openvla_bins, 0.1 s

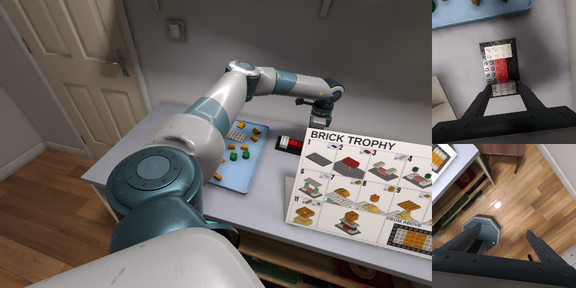R 464 383 73, 0 75 66, 38 61 -70, 128. L 396 9 838, 0 75 66, 40 -60 69, 71. Base. Head 68 41. Camera 584, 0 -75 -66

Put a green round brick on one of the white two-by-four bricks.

128 128 128 128 128 128 255 128 125 125 128 128 128 154 128 128 128 128 128
